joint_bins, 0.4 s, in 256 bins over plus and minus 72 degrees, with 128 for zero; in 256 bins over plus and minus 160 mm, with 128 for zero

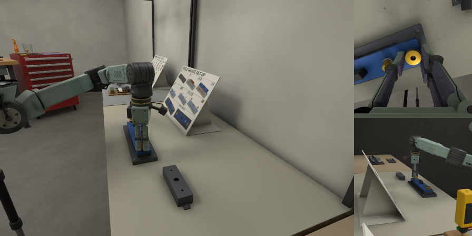R joints -24 102 77 105 74 99 -54, 631 -236 864, 0 1 -100, -49 -87 0, 28. Torso joints 543. Camera 424 -815 1206, 47 80 -37, 86 -50 2

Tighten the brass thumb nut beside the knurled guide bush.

128 127 127 128 129 128 213 40 128
